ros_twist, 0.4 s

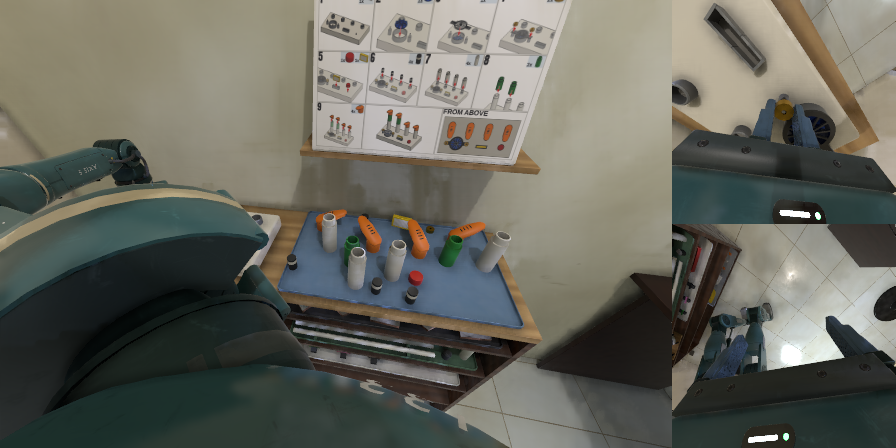R 282 -362 257, 0 0 -100, 0 -100 0, 110. L 38 740 94, 0 -1 -100, -97 24 0, 25. Base. Head 49 41. Camera 84 64 527, 49 57 -66, 76 -65 0

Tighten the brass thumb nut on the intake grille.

right_twist: {linear: {x: 0.000, y: 0.000, z: 0.000}, angular: {x: 0.00, y: 0.00, z: 0.00}}
right_gripper: {position: 0.110}
left_twist: {linear: {x: 0.000, y: 0.000, z: 0.000}, angular: {x: 0.01, y: 0.00, z: -0.21}}
left_gripper: {position: 0.015}
cmd_vel: {linear: {x: 0.000, y: 0.000}, angular: {z: 0.000}}
head: {pan: 0.00, tilt: 0.00}
